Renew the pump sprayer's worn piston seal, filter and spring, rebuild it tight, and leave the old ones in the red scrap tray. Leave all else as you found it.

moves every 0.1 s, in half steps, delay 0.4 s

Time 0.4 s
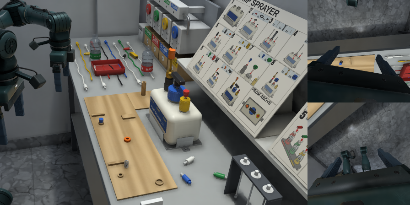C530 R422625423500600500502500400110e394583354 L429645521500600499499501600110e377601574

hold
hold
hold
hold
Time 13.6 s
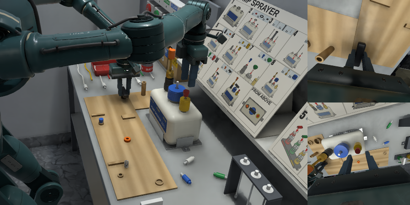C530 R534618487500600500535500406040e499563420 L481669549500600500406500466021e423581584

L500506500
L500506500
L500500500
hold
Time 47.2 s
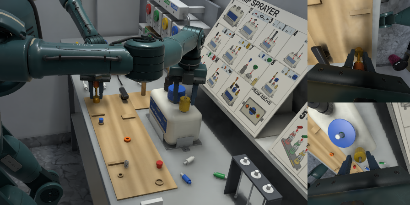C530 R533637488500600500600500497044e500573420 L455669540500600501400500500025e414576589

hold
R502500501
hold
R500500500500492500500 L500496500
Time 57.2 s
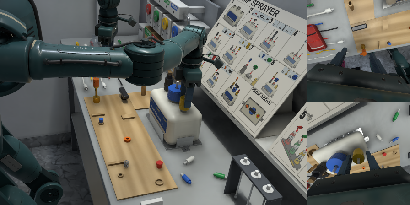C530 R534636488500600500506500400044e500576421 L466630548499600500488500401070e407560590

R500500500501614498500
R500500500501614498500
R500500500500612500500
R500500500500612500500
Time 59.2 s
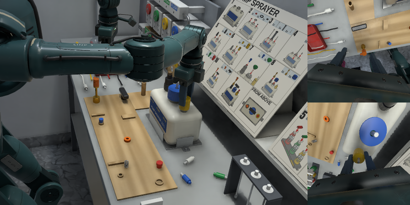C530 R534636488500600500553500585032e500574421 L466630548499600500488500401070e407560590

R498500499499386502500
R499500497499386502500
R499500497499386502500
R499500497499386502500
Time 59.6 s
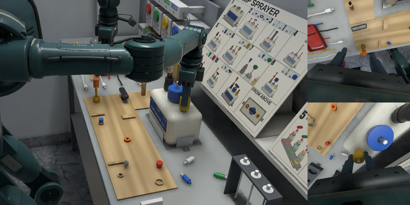C530 R534636488500600500513500599032e500574421 L466630548499600500488500401070e407560590

R499500497499386502500
R499500497499386502500
R499500497497386501500
R499500497497386501500
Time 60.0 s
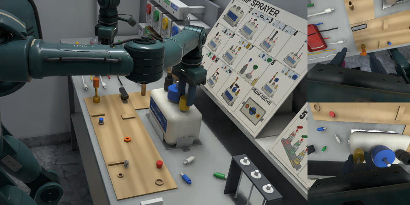C530 R534636488501600501434500576032e500574421 L466630548499600500488500401070e407560590

R499500497497386501500
R501500498499386502500
R501500498499386502500
R501500498497388501500
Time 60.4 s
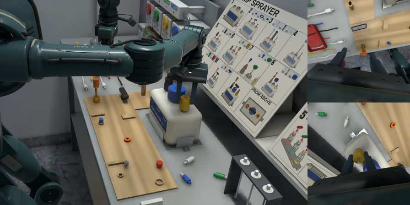C530 R534636488501600501400501501032e500575421 L466630548499600500488500401070e407560590

R501500498497388501500
R501500498497388501500
R501500498497386501500
R501500498497386501500
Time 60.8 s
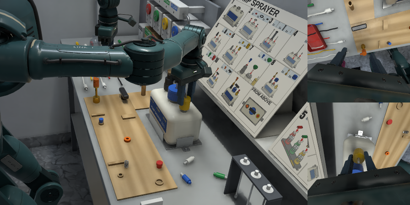C530 R534636488501600501432501426032e500575421 L466630547500600500488500401070e407560590

R501500498497386501500
R501500498497386501500
R501500498497394501500
R501502498498434499500
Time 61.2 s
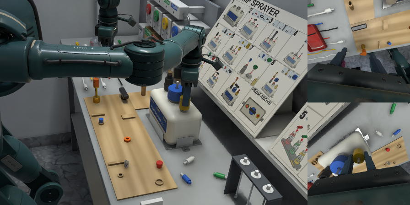C530 R534636488500600501510501400032e500576421 L466630547500600500488500401070e407560590

R501502498498476499500
hold
hold
hold
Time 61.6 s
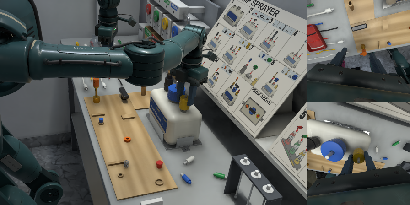C530 R534636488500600501577501436032e500576421 L466630548500600500488500401070e407560590

R501502498498500499512
hold
hold
hold
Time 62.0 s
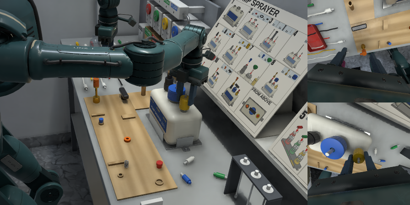C530 R534636488500600501579500439032e500576421 L466630548500600500488500401070e407560590

R499498502500508500500
R499498502500546500500
R499500502500588500500
R500500500501608498500
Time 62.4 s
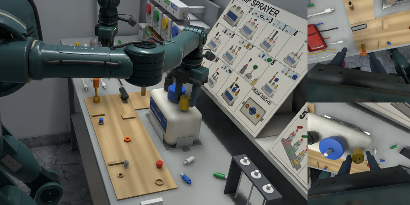C530 R534636487500600500579500439044e500576421 L466630547499600500488500401070e407560590

R500500500501614498500
R500500500500614500500e500490500
R500500500500614500500
R500498500501612498500
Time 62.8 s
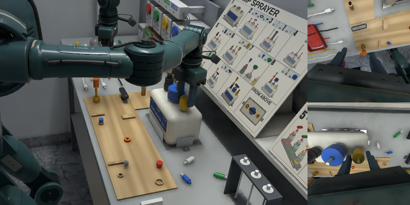C530 R534636488500600500546500411044e500576421 L466630547499600500488500401070e407560590

R500498500501612498500
R500500500500614500500
R500500500500614500500
R500500500500612500500
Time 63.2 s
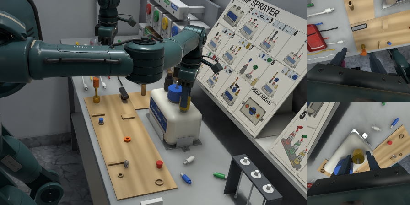C530 R534636488500600500465500406044e500575421 L466630548499600500488500401070e407560590

R500500500501612498500
R500500500501614498500
R500500500500614500500
R500500500500612500500
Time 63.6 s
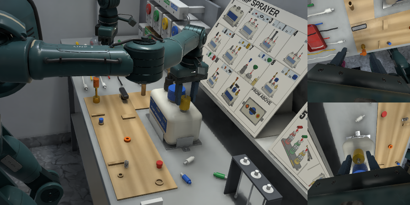C530 R534636488500600500407500464044e500575421 L466630548499600500488500401070e407560590

R499500502500612500500
R500500500498614499500
R500500500498614499500
R500500500501612498500
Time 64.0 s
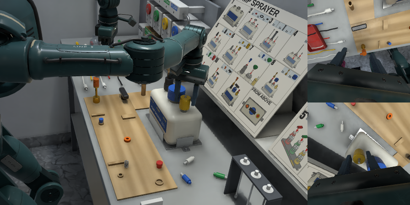C530 R534636488500600500411500545044e500574421 L466630547499600500488500401070e407560590

R500500500501612498500
R500500500500614500500
R500500500500606500479
R500500500500566500500
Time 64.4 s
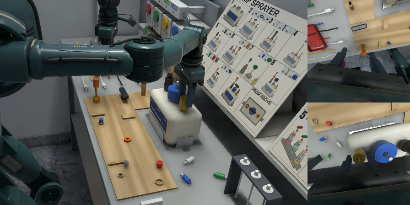C530 R534636488500600500474500597044e500574421 L466630548499600500488500401070e407560590

R500500500500524500500
hold
R501500498500492500500
R501500498500454500500
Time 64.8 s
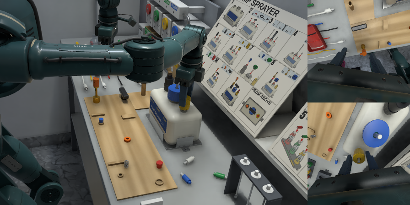C530 R534636488500600500543500590041e500574421 L466630547499600500488500401070e407560590

R501500498500412500500
R501500498500390500500
R501500498500388500500
R499500497499388502500
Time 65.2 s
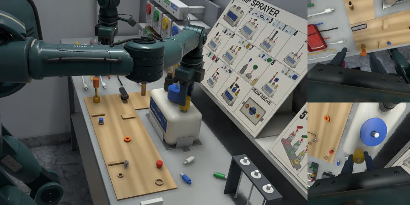C530 R534636488500600501547500588032e500574421 L466630548499600500488500401070e407560590

R499500497499386502500
R499500497499386502500
R501500498500386500500
R501500498500386500500
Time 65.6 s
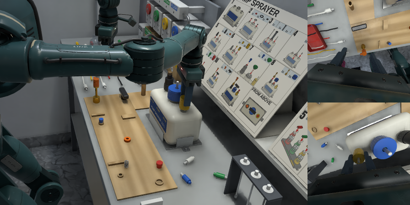C530 R534636488500600501471500596032e500575421 L466630548499600500488500401070e407560590

R501500498499388502500
R501500498499388502500
R501500498499386502500
R501500498499386502500e500492500
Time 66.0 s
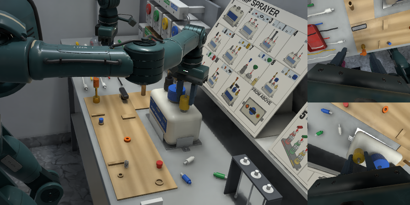C530 R534636488500600501409500542032e500575421 L466630548499600500488500401070e407560590

R501500498499388502500
R501500498499388502500
R501500498499386502500
R501500498497386501500
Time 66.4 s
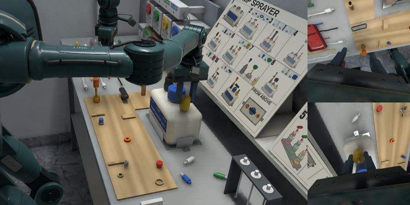C530 R534636488500600500408500460032e500576421 L466630547500600500488500401070e407560590

R501502498497386501500
R501502498497386501500
R501502498497388501500
R501502498497388501500
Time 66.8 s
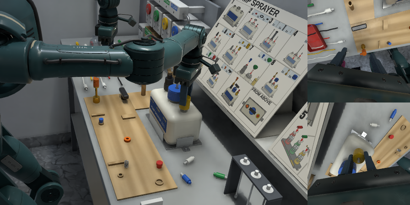C530 R534635488500600501468501405032e500575421 L466630547499600500488500401070e407560590

R501500498497394501500
R500498500498432499500
R500494500500476500500
R500494500500496500500
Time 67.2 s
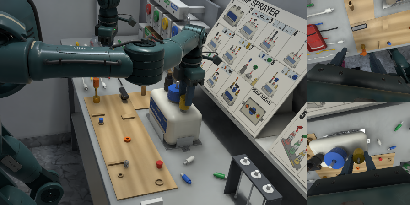C530 R534635488500600501549501413032e500575421 L466630548500600500488500401070e407560590

hold
hold
R500476500
R500450500 L503498497
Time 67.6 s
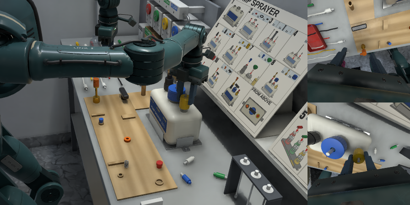C530 R534635488500600500579500439032e500575421 L466630547499600500488500401070e407560590

R500432500 L523492483e527486489
R499430497 L546484468500498500500
R487444489 L571476449
R471468475 L587470436500496500500
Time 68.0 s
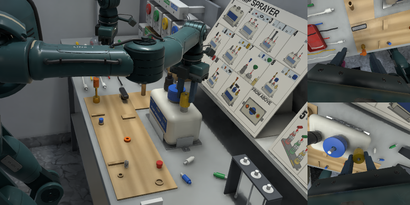C530 R534631488500600500579500439032e500574421 L466630547499600500488500401070e407560590

R452510455 L596470428501496498500e594480434
R434550440 L599472427501496498500e591480424
R426578435 L599474427501496498500
R425588437 L599478427500496500500
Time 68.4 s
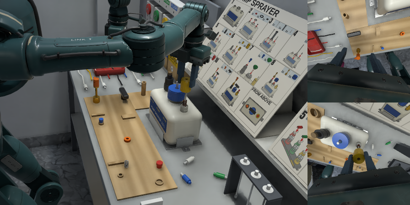C530 R532618486500600500579500439032e500567419 L478626539499600500489500401070e417557586

R428596440 L600486428500494500500
R435600445 L600494428
R444600450 L593506431499496497500e563522391
R453598460 L586520438e551528387
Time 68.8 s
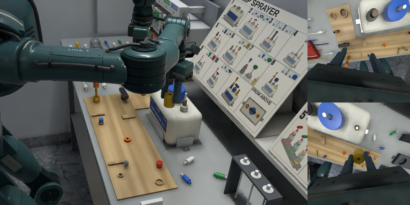C530 R519630474501600500579499439032e500570403 L499620524499600501492500400070e437554570

R467590473 L568546452501498498500
R484580486 L547574470501498498500
R496560494 L526582488
R500538500 L509570499
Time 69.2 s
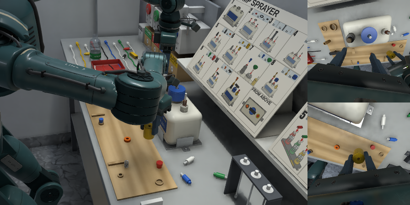C530 R506651462500600500579500439032e498580390 L520620509499600500496500400070e453558548

R500518500 L501544503
L501518503501500498500
hold
hold
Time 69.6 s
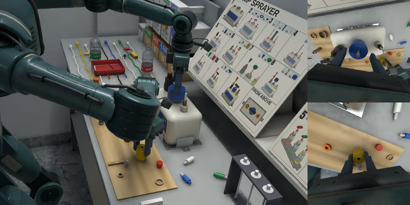C530 R502666459500600500579500439032e496588388 L528635503499600500497500400070e459569531

R500500500
hold
hold
hold
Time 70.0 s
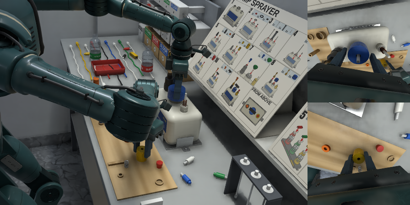C530 R503667459500600500579500439032e496589388 L528638503500600500497500400070e460572531

hold
R500500500500500500512 L502502501
L503502503500500500479
hold
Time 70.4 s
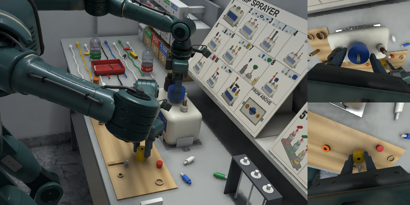C530 R503667459500600500579500439032e496589388 L528638503500600500497500400070e460572531

hold
hold
hold
hold
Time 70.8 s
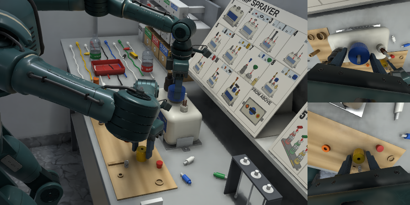C530 R503667459500600500579500439044e496589388 L529639504500600500497500400064e460572530

L499500502500492500500
L499498502500452500500
R500496500 L499498502501406498500
R500474500e499498502 L499498502501384498500e501494498
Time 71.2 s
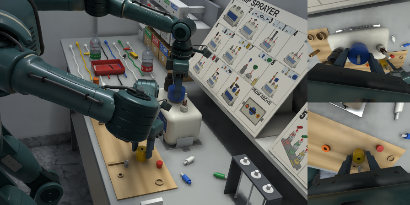C530 R503667459500600500579500439044e496589388 L529639503500600500497500400057e460572530

R501446498e502474490 L500498500501380498500
R503424480 L500498500501382498500
R506410460500500500508 L500498500501384498500
R510406438 L500498500501382498500e501490498
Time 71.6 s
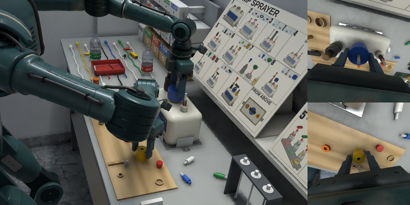C530 R503666459500600500579500439044e496589388 L529639504500600500540500408057e460572531

R513412424499500502500 L502498501501382498500
R514420414 L502498501501384498500
R514426414 L502498501501384498500
R511442429 L502498501501382498500e501490498
